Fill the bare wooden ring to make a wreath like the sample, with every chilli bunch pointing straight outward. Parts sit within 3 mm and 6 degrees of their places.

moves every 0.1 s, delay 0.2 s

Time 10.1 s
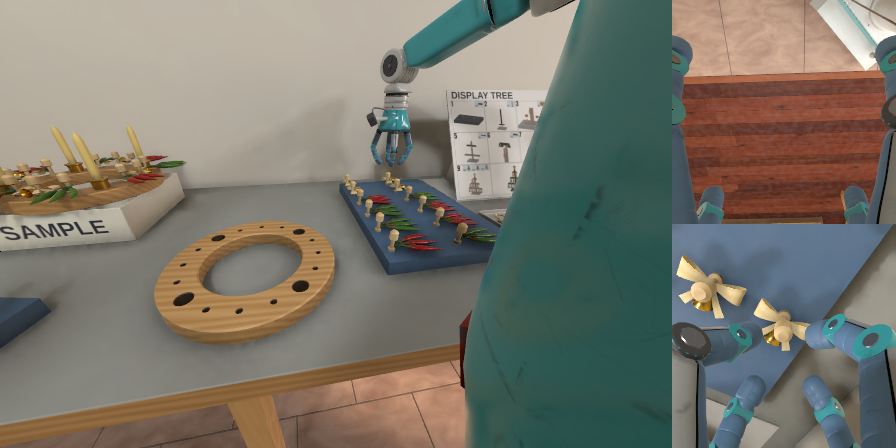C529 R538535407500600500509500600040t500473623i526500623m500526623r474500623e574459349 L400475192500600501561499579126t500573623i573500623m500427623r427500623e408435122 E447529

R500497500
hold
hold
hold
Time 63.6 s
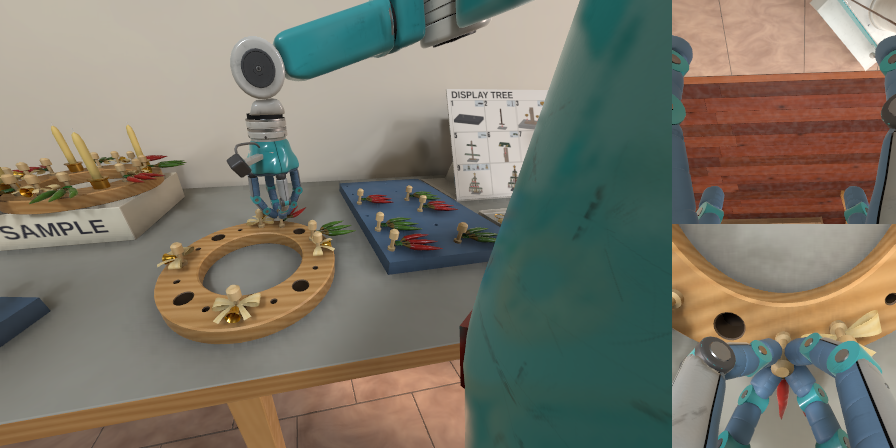C529 R473543344501600502448498586009t500488622i511500623m500510623r488500623e541468354 L400474192500600501561499579126t500573623i573500623m500427623r427500623e408435122 E447529

Rt500497499i503500499m500503499r497500499
Rt500496499i504500499m500504499r496500499
Rt500488500i513500500m500514500r488500500
Rt500489501i513500501r488500501
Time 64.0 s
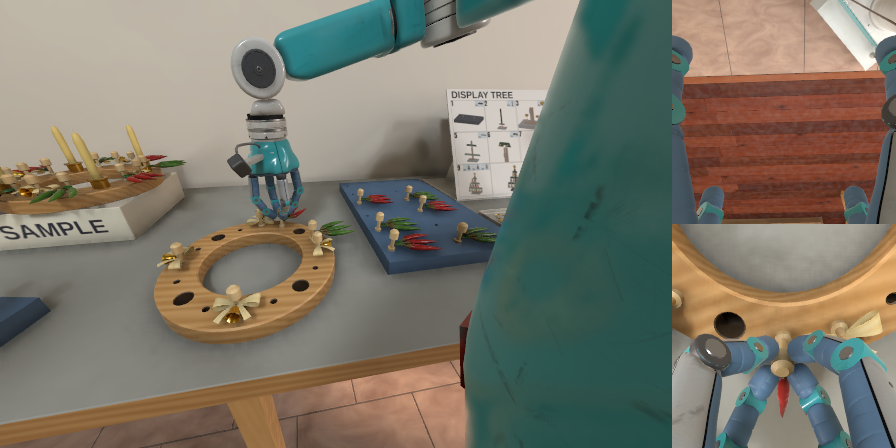C529 R474543344501600502448498586017t500484622i515500622m500514622r484500622e541468354 L400474192500600501561499579126t500573623i573500623m500427623r427500623e408435122 E447529

hold
hold
hold
R500498499t500499500
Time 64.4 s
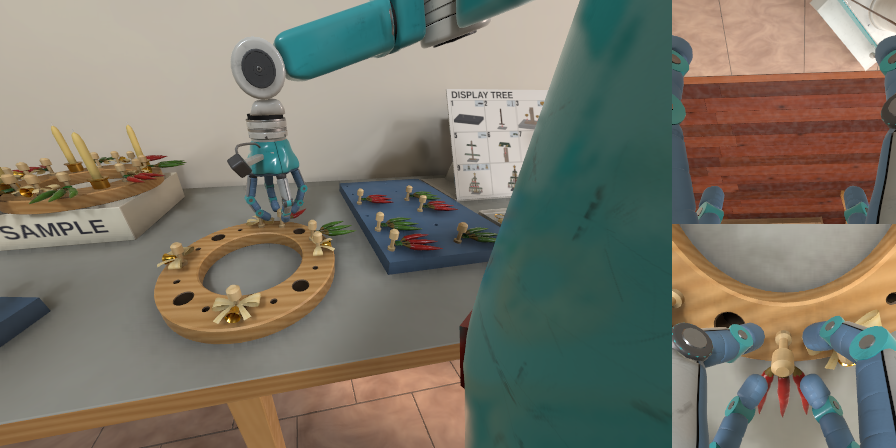C529 R474543344501600502449498586039t500474623i526500623m500526623r474500623e541468354 L400474192500600501561499579126t500573623i573500623m500427623r427500623e408435122 E447529

R500497499
R500494499
R501491500
R501487500499500500500e501491499
R500485500498500501500
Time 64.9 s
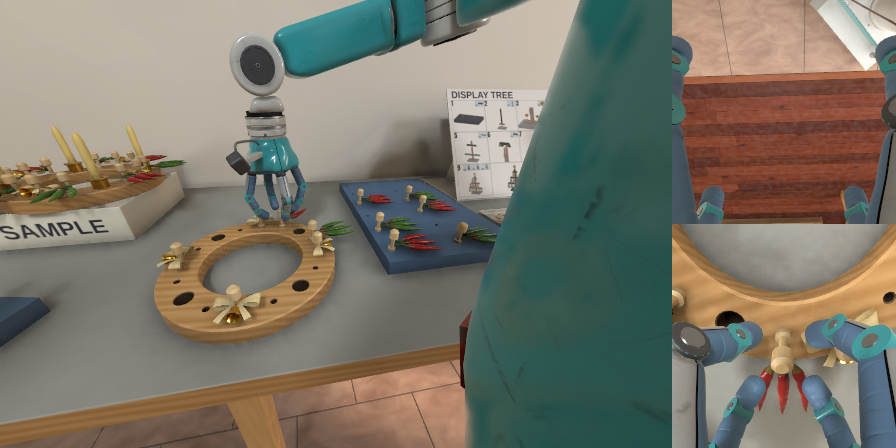C529 R474541344501600502449499586040t500473623i526500623m500526623r474500623e541467354 L400474192500600501561499579126t500573623i573500623m500427623r427500623e408435122 E447529

R500487500498500501500
R501491500
R501495500
hold
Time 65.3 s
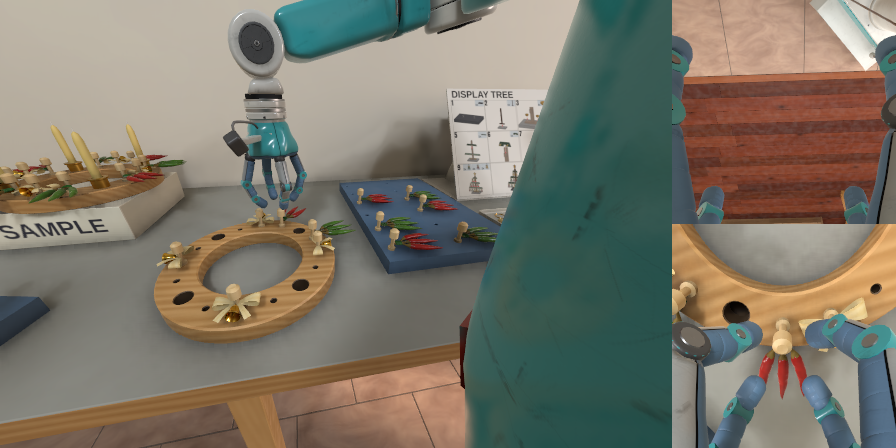C529 R474536344500600500448500586040t500473623i526500623m500526623r474500623e542464354 L400474192500600501561499579126t500573623i573500623m500427623r427500623e408435122 E447529

hold
hold
R504492499500503500500
R509485498500507500500
R521483498500514500500
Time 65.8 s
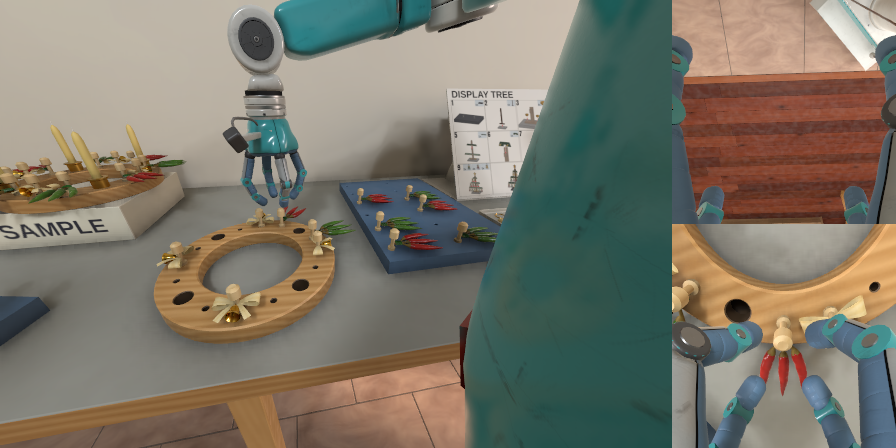C529 R474536344500600500449500586040t500473623i526500623m500526623r474500623e543463354 L400474192500600501561499579126t500573623i573500623m500427623r427500623e408435122 E447529

R532485497500522500500
R541489497500529500500
R546493496500533500500
R549497496500535500500
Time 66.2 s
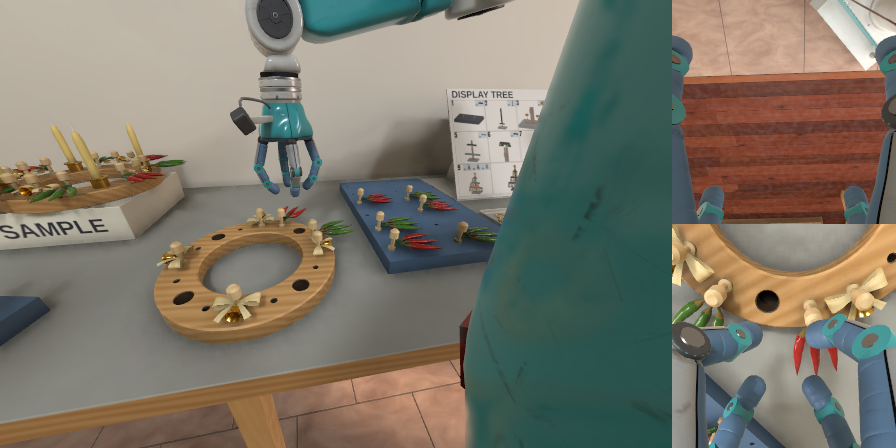C529 R487529343500600500479500598040t500473623i526500623m500526623r473500623e556458353 L400474192500600501561499579126t500573623i573500623m500427623r427500623e408435122 E447529

R549500496500535499500
R545502496500533499500
R541505496500530500500
R534509497500524500500
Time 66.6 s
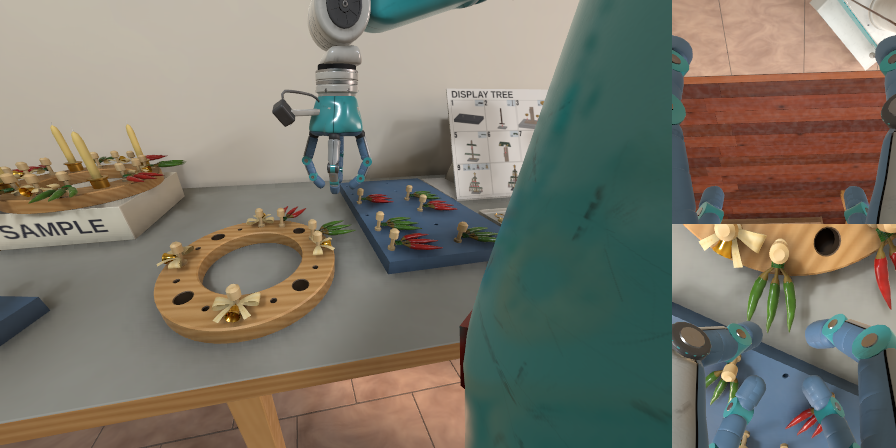C529 R507529341500600500530500595040t500473623i526500623m500526623r473500623e576454347 L400474192500600501561499579126t500573623i573500623m500427623r427500623e408435122 E447529

R526511498500519500500
R516512499500512500500
R508511499500505499500
R503506499
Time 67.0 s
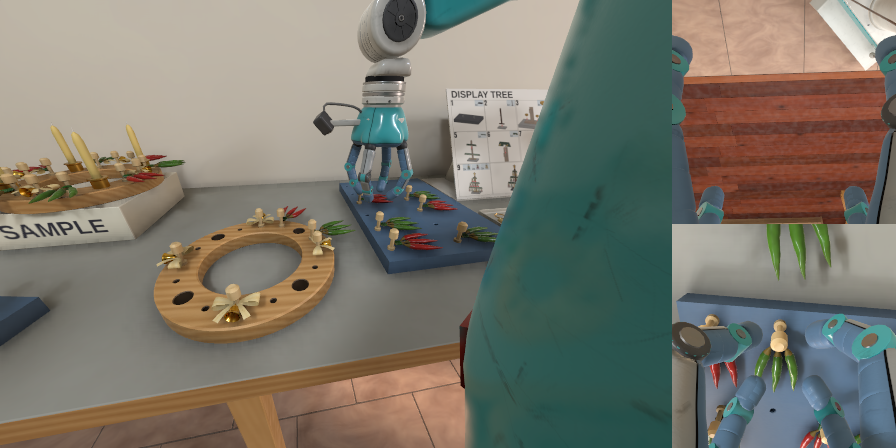C529 R519534340500600500556500583040t500473623i526500623m500526623r473500623e585452342 L400474192500600501561499579126t500573623i573500623m500427623r427500623e408435122 E447529

R501501500500500500500
hold
hold
R500504500t500504500i494500500m500495500r505500500
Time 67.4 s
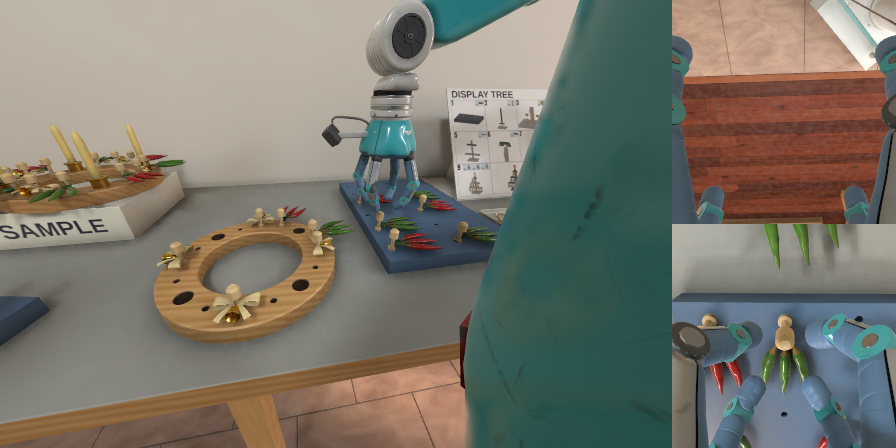C529 R520536340500600500557500582040t500473623i526500623m500526623r473500623e585453342 L400474192500600501561499579126t500573623i573500623m500427623r427500623e408435122 E447529

R500509500500501500500
R500512500t500504500i494500500m500495500r505500500
R500512500t500504500i494500500m500495500r505500500
R500510500t500504500i494500500m500495500r505500500
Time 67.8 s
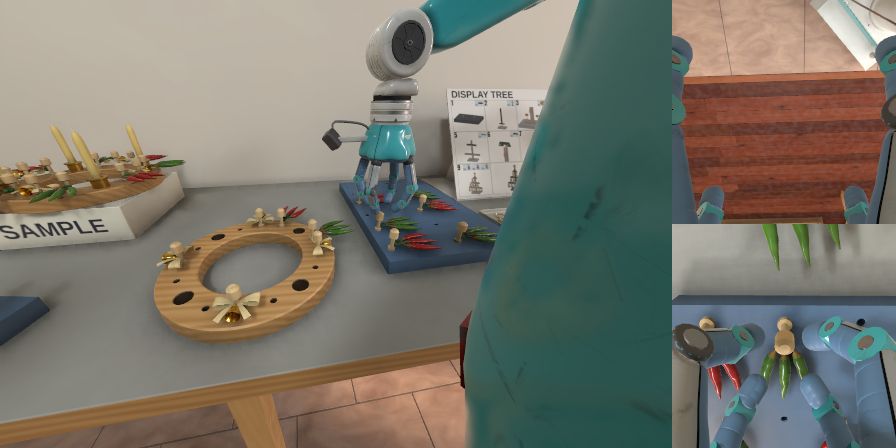C529 R519540340500600500558500582032t500477623i521500623m500522623r478500623e584454343 L400474192500600501561499579126t500573623i573500623m500427623r427500623e408435122 E447529

R500507499t500504500i494500500m500495500r505500500
Rt500504501i494500500m500495500r505500500
Rt500504501i494500500m500495500r505500500
Rt500505500i494500499m500494500r505500500
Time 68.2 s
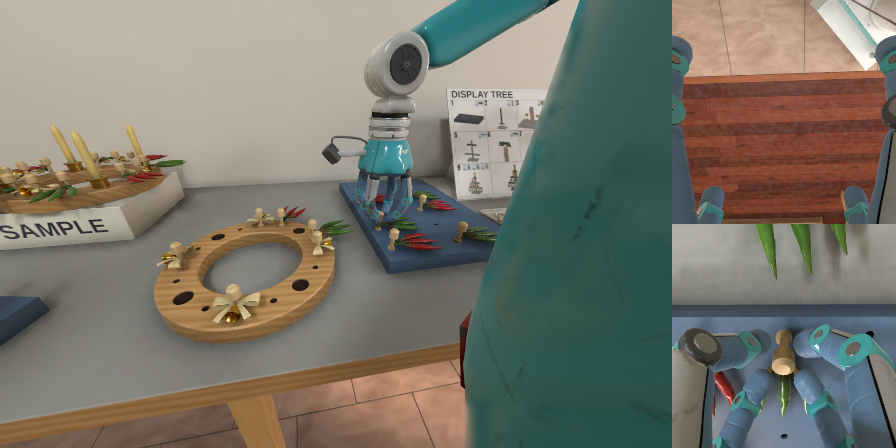C529 R519544340500600500558500582021t500482623i515500624m500517623r483500623e582456344 L400474192500600501561499579126t500573623i573500623m500427623r427500623e408435122 E447529

Rt500506500i493500500m500494500r506500500
Rt500506500i499500500m500494500r506500500
R501499500t500506500i499500499m500498500r501500500
Rt500504497i491500495m500493496r507500496
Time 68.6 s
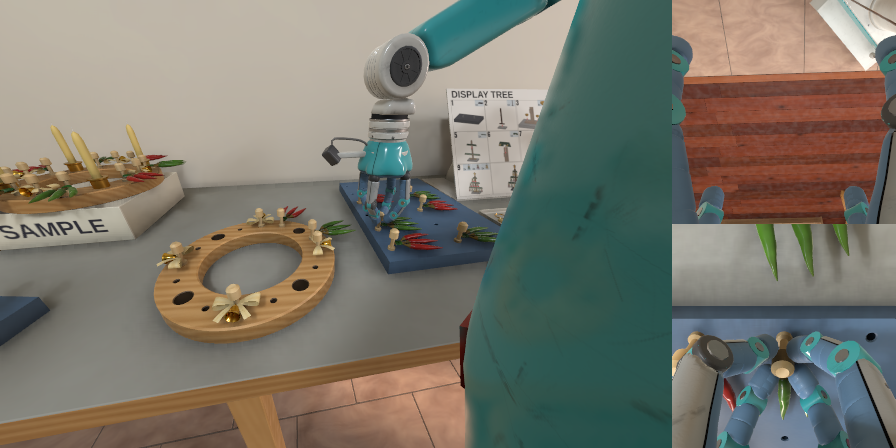C529 R519543340500600500558500582011t500488624i511500625m500512624r487500624e583455344 L400474192500600501561499579126t500573623i573500623m500427623r427500623e408435122 E447529

Rt500508494i484500491m500487492r513500492
R501496500t500509494i483500491m500485491r515500492
R500476500
R497457500500498500500
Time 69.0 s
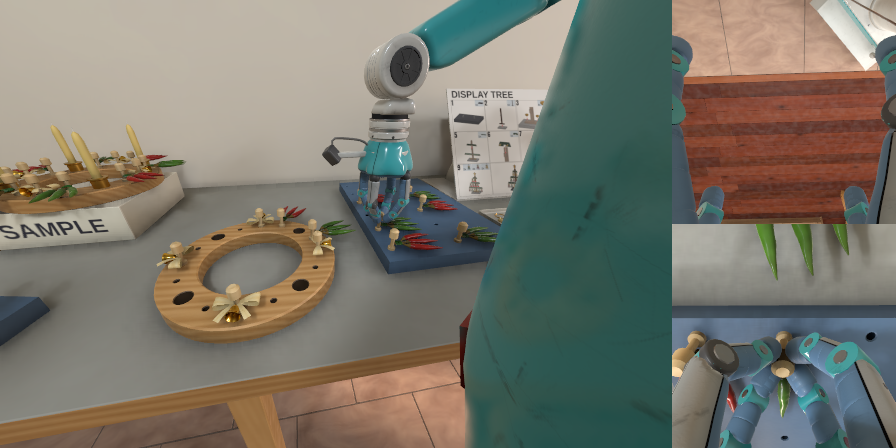C529 R519543340500600500558500582009t500489623i510500624m500511623r488500623e583455344 L400474192500600501561499579126t500573623i573500623m500427623r427500623e408435122 E447529

R486458499500487500500r514500492
R472469500500475500500t500509495e480498510
R460481501500466500500t500510495i483500491m500485491r516500491e466504518
R454489501500461500500t500510494i483500490m500484491e456505519
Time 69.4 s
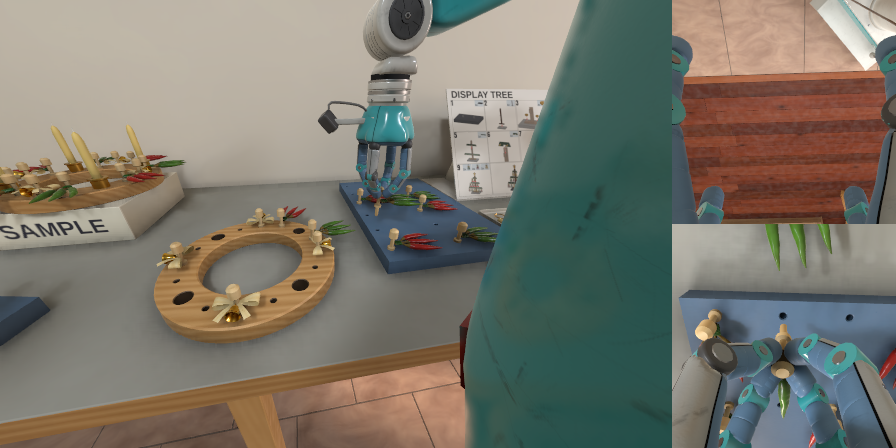C529 R515529340500600500547500588008t500489623i510500623m500511623r489500623e581452344 L400474192500600501561499579126t500573623i573500623m500427623r427500623e408434122 E447529

R453493500501459500500e454508517
R453494499501459500500i482500490m500484490
R454497499501459500500t500511494m500483490r517500490
R453498500501459500500i482500489
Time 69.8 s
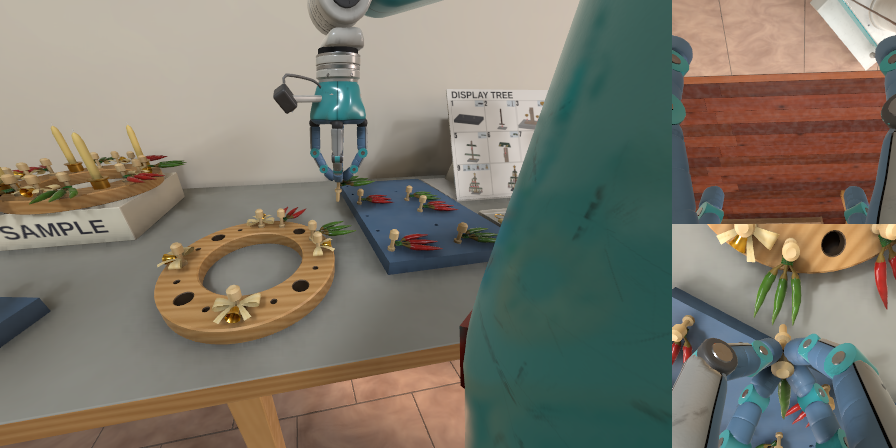C529 R495524340500600501490499599008t500489623i510500624m500511623r489500623e562455351 L400474192500600501561499579126t500573623i573500623m500427623r427500623e408435122 E447529

R453500500501459500500i481500489
R454502500500459500500
R455506500500460499500i481500488m500482489r518500489e457508498
R458510500501463499500t500512493
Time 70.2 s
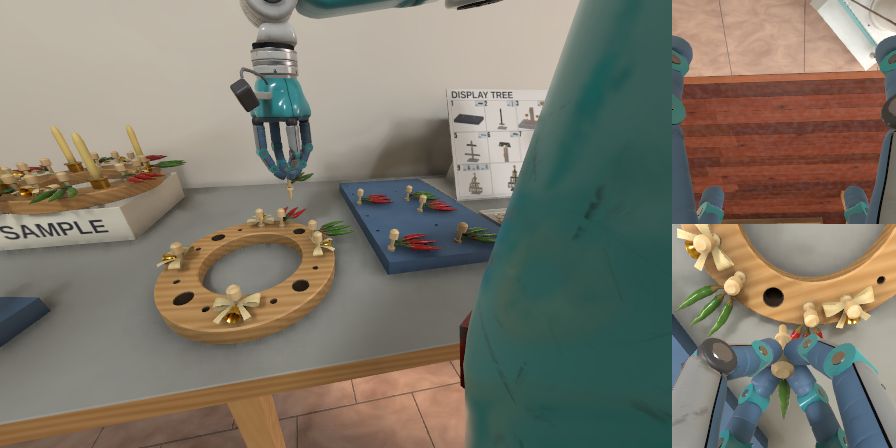C529 R475524340500600502434498575008t500489623i510500624m500510623r489500623e542460354 L400474192500600501561499579126t500573623i573500623m500427623r427500623e408435122 E447529

R465514499501469500500
R474519499501476500500
R485518500501486500500
R494515500500493501500
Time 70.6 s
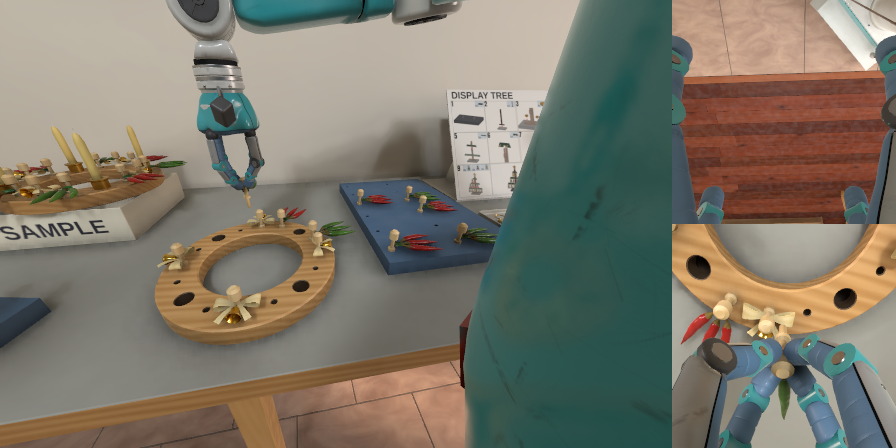C529 R458530341500600503406499534008t500489623i510500623m500510623r489500623e526465352 L400475192500600501561499579126t500573623i573500623m500427623r427500623e408435122 E447529

R499508500
hold
hold
hold
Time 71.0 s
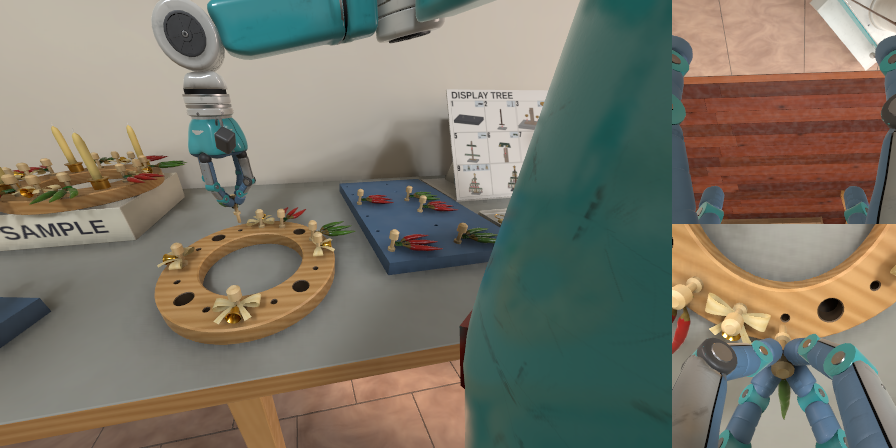C529 R454536341500600503403499524008t500489623i510500623m500510623r489500623e524468351 L400474192500600501561499579126t500573623i573500623m500427623r427500623e408435122 E447529

R501503499500501501500
R501507498499501502500
R501508498499500502500
R500507499
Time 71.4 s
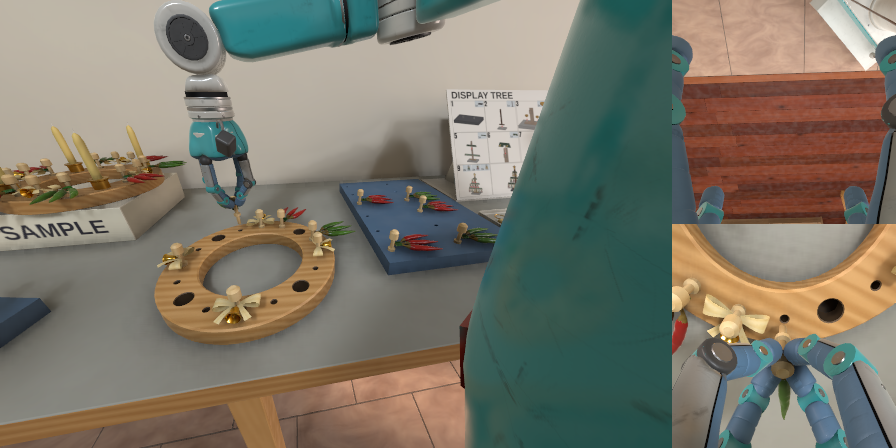C529 R454537341498600503403498525008t500489623i510500623m500510623r489500623e525469352 L400475192500600501561499579126t500573623i573500623m500427623r427500623e408435122 E447529

R500508500
R500509500
R501508500
R501506499
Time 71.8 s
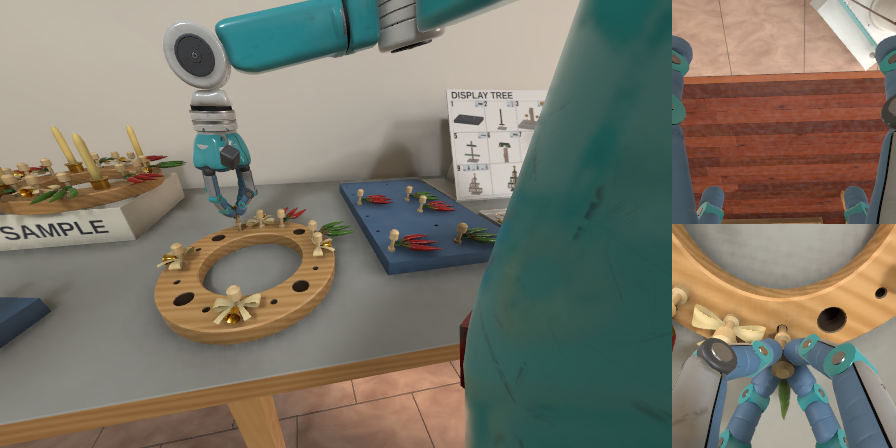C529 R454542341497600502403497524008t500489623i510500623m500510623r489500623e525471352 L400475192500600501561499579126t500573623i573500623m500427623r427500623e408435122 E447529

hold
hold
hold
R501499500
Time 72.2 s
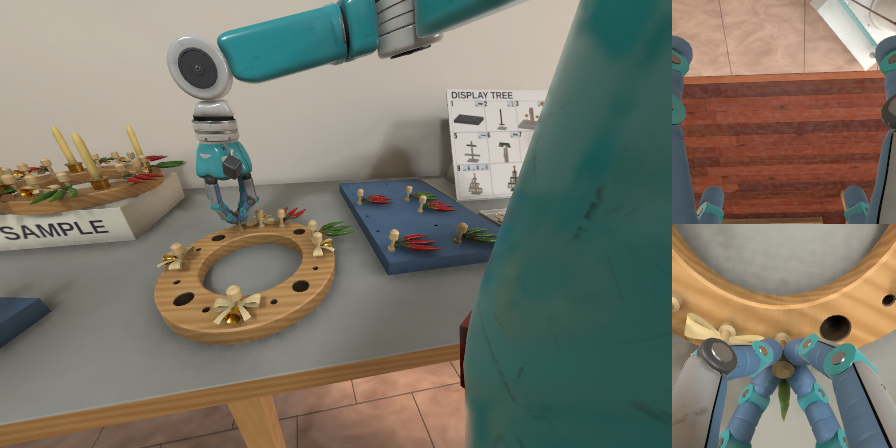C529 R454544340497600502403497524008t500489623i510500623m500510623r489500623e525472351 L400475192500600501561499579126t500573623i573500623m500427623r427500623e408435122 E447529

R501499501499500501500t500509496i485500492m501486492r514500493
Rt500503499i495500498m500495498r505500498
Rt500499500i501500500m500501500r499500500
Rt500498500i502500500m500502500r498500500
Rt500497499i503500499m500503499r497500499
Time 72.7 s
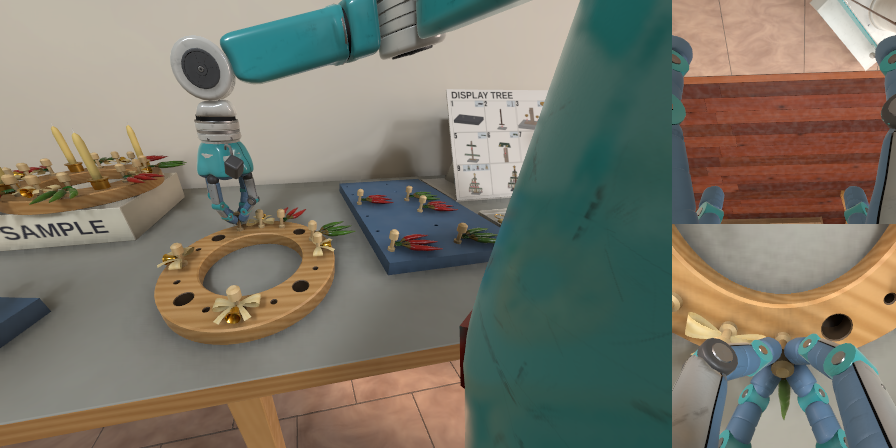C529 R454544341497600501403496524010t500488623i511500624m500512624r488500624e525472352 L400474192500600501561499579126t500573623i573500623m500427623r427500623e408435122 E447529

Rt500496499i504500499m500504499r496500499
Rt500488500i514500499m500512500r489500500
Ri514500500m500513500r488500500
Rt500492500
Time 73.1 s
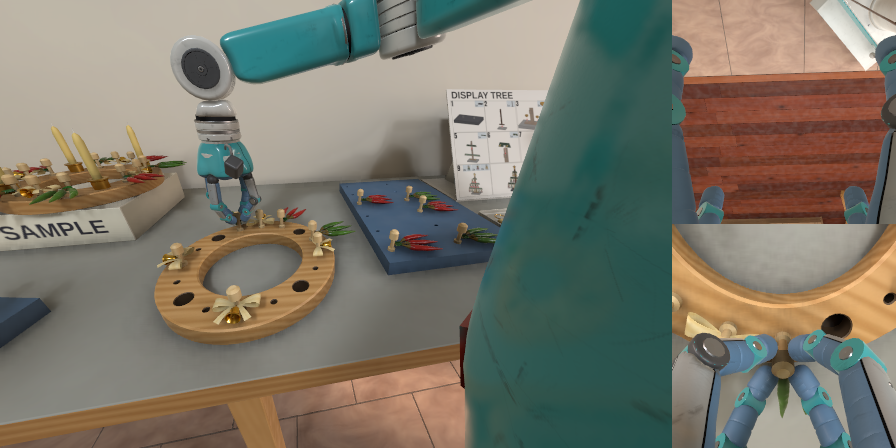C529 R454544341497600501403496525021t500482623i516500623m500517623r483500623e525472352 L400475192500600501561499579126t500573623i573500623m500427623r427500623e408435122 E447529

Rr495500500
Ri502500500
hold
hold
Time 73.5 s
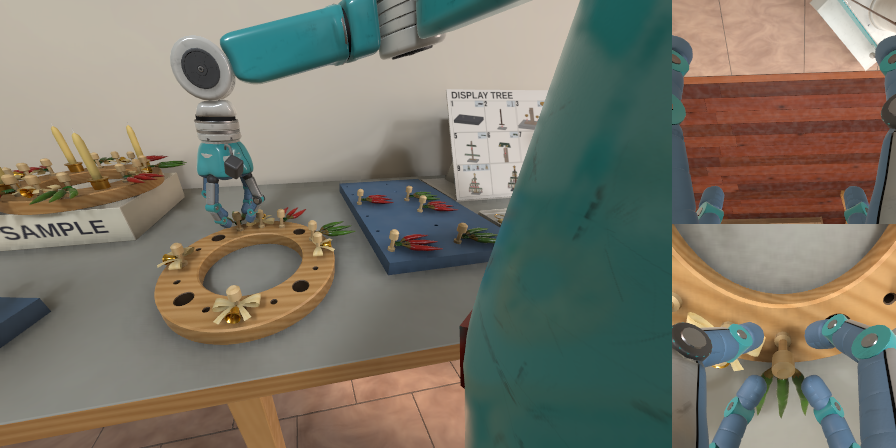C529 R454544341497600501403496524039t500474623i527500623m500527623r474500623e525472352 L400475192500600501561499579126t500573623i573500623m500427623r427500623e408435122 E447529

R501498499
R501496499
R500494500
R500491500
R500488500499500498500
R500485500499500496500
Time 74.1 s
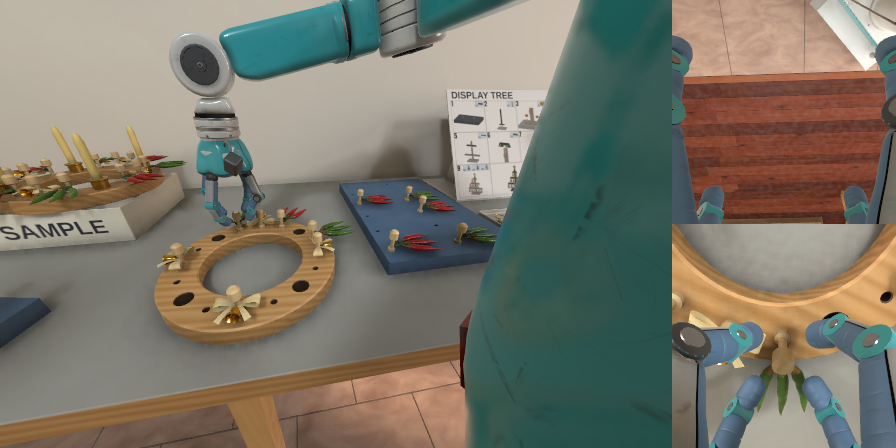C529 R454542341497600501403496525039t500474623i527500623m500527623r474500623e526472352 L400475192500600501561499579126t500573623i573500623m500427623r427500623e408435122 E447529

R500487499
R501491499
R501494500
hold
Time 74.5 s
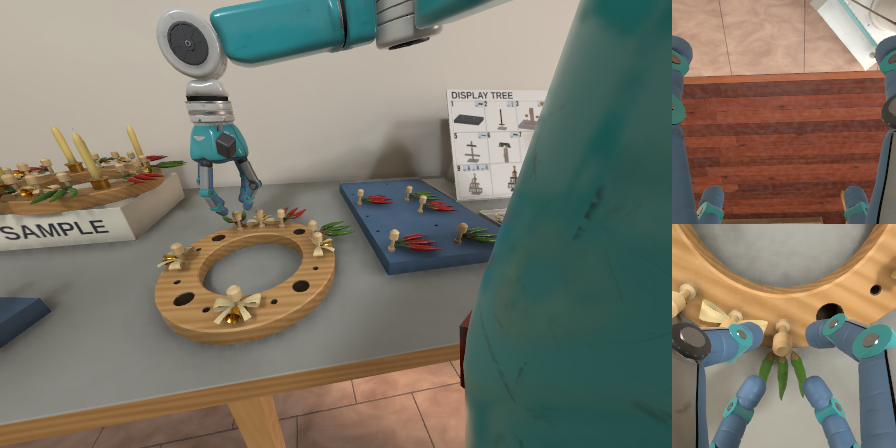C529 R455537341500600500403500525039t500474623i527500623m500527623r474500623e525469351 L400475192500600501561499579126t500573623i573500623m500427623r427500623e408435122 E447529

hold
hold
R505492501500504500500
R510486504500509500500e511489503
R520484510500518500500e521488505
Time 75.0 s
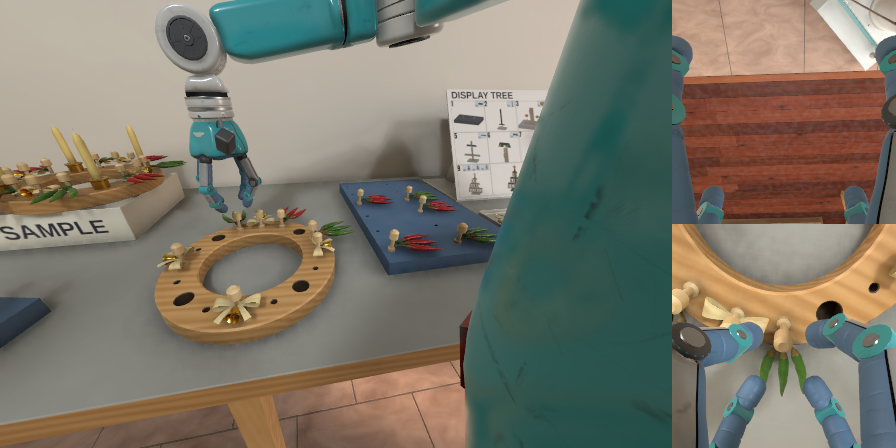C529 R455536341500600500403500525039t500474623i527500623m500527623r474500623e525469352 L400475192500600501561499579126t500573623i573500623m500427623r427500623e408435122 E447529

R530487515500527500500e530490506
R537490519500534500500e538490506
R540494520500537500500e541491504
R541495521500538500500e539490501
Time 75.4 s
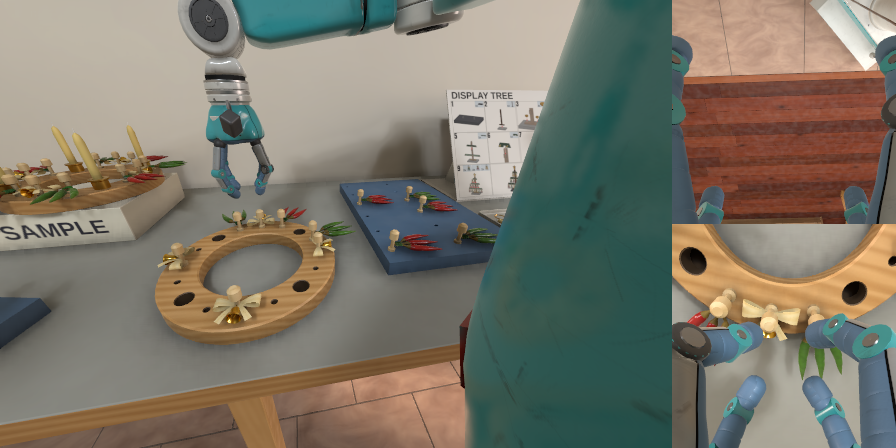C529 R467531347500600500420500560039t500474623i527500623m500527623r474500623e538464354 L400475192500600501561499579126t500573623i573500623m500427623r427500623e408435122 E447529

R541497521500539499500
R541497521500539500500
R542499521500538500500
R541500521500538499500
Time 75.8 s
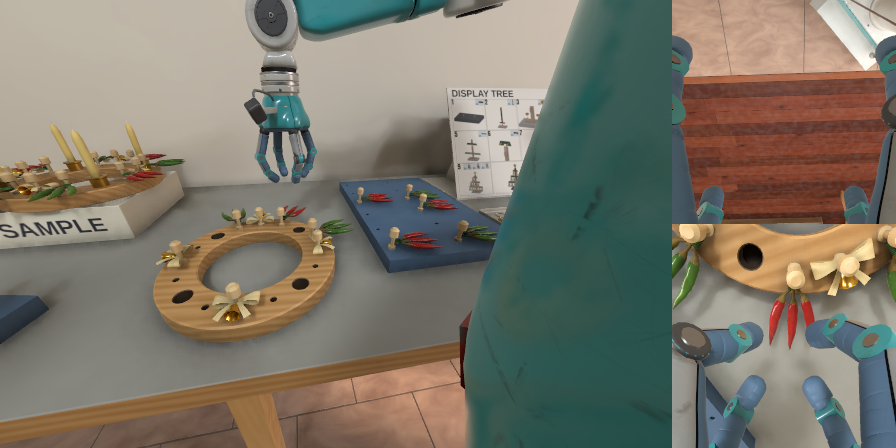C529 R482528355500600500460500592039t500474623i527500623m500527623r474500623e555459353 L400473192500600501561499579126t500573623i573500623m500427623r427500623e408434122 E447529

R540502520500538499500
R539504520500537500500
R537506519500535500500
R532508516500529500500
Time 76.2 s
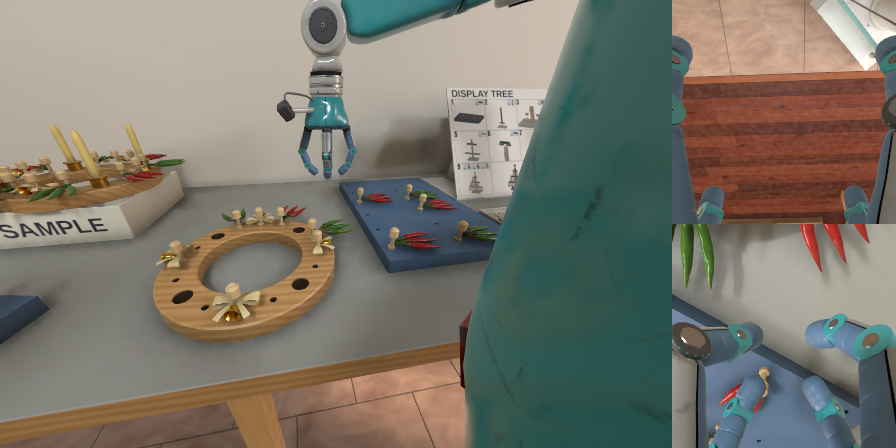C529 R500529364500600500516500599039t500474623i527500623m500527623r474500623e570456350 L400474192500600501561499579126t500573623i573500623m500427623r427500623e408434122 E447529

R524510512500522500500
R515510507500514499500
R508510503500508499500
R504506501
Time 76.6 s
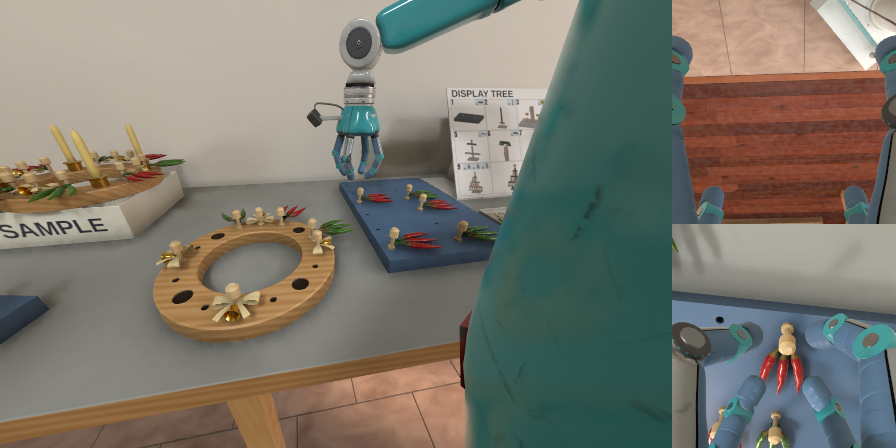C529 R513534370500600499555501584039t500474623i527500623m500527623r474500623e577456347 L400474192500600501561499579126t500573623i573500623m500427623r427500623e408434122 E447529

hold
R500499500501500500500
hold
hold
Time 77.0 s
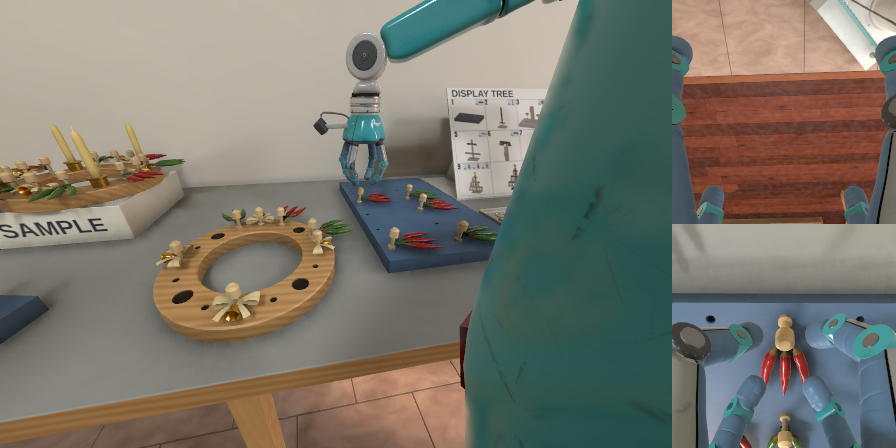C529 R514536371500600500558500582039t500474623i527500623m500527623r474500623e577456347 L400474192500600501561499579126t500573623i573500623m500427623r427500623e408434122 E447529

R500503499t500503500i496500500m500496500r504500500e498498501
R500507499t500504500i495500500
R500510500i495500500m500496500r504500500
R500512500t500504500i495500500m500495500r505500500
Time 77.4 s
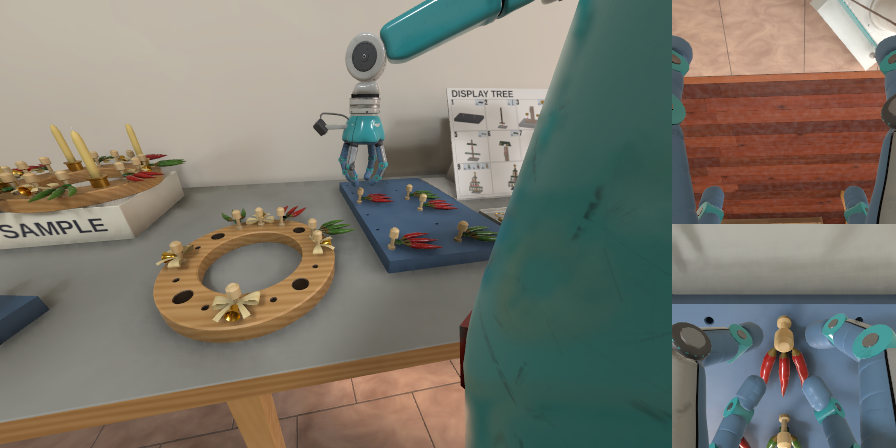C529 R514538371500600500558500582037t500475623i525500623m500525623r475500623e576457348 L400474192500600501561499579126t500573623i573500623m500427623r427500623e408435122 E447529

R501510500t500504500i495500500
R500506499500500501500t500504500i495500500m500495500r505500500
R500502499t500504501i494500500m500495500r505500500
Rt500504501i494500500m500495500r505500500
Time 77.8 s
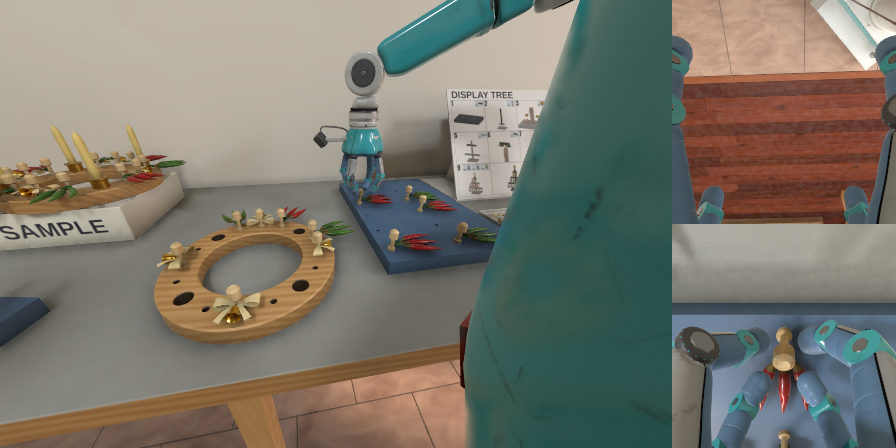C529 R514543371500600500558500582025t500481623i519500623m500520623r481500623e575459348 L400474192500600501561499579126t500573623i573500623m500427623r427500623e408435122 E447529

Rt500504500i494500500m500495500r505500500
Rt500506500i494500500m500495500r505500500
R501499500t500506500i494500500m500495500r505500500
Rt500505500i494500499m500495500r505500500
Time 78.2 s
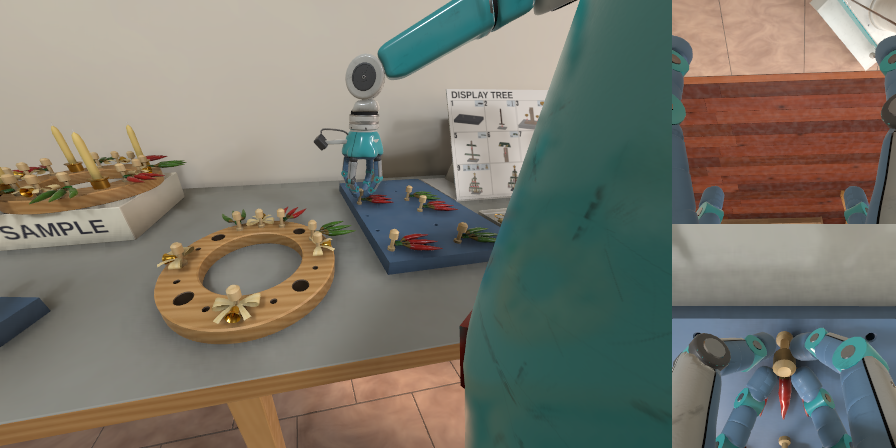C529 R514543371500600500558500582015t500486623i512500624m500514623r486500623e575459348 L400474192500600501561499579126t500573623i573500623m500427623r427500623e408435122 E447529

Rt500501499i497500498m500498499r502500499
Rt500506496i490500494m500492495r509500495
R501496500t500511494i484500490m500485491r515500491
R500478500t500513492i480500487m500482489r519500488
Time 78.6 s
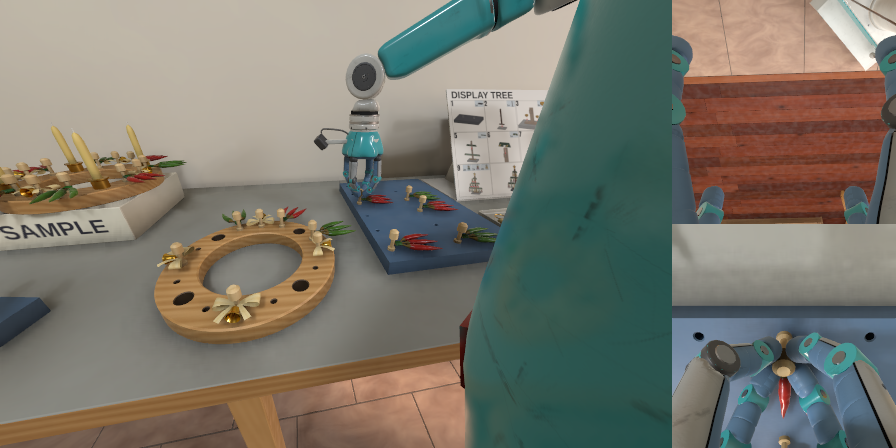C529 R514543371500600500558500582010t500489623i511500624m500512623r488500624e575459348 L400474192500600501561499579126t500573623i573500623m500427623r427500623e408435122 E447529

R498459499500498500500t500512493i481500488m500483490r518500489
R490459493500489500500i481500489
R481471487500479500500t500508496i487500493m500488494r512500494
R472483482500469500500
